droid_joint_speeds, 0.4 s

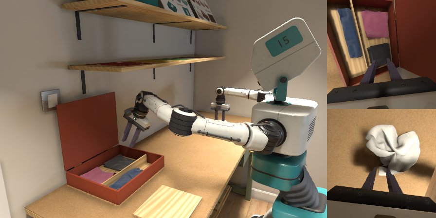R joints 94 50 -92 55 91 -92 -94, 563 -462 45, -1 0 -100, -99 -16 1, 36. L joints 111 47 -104 74 88 -74 -54, 652 361 152, 43 7 -90, 89 14 44, 38. Torso joints 255. Base. Camera -179 1092 596, 62 -75 -25, -77 -63 -1

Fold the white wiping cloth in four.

[-0.10, -0.01, 0.01, -0.02, -0.01, 0.09, -0.01, 0.72, 0.00, 0.00, 0.00, 0.00, 0.00, 0.00, 0.00, 0.70, 0.000, 0.000, 0.000, 0.000]
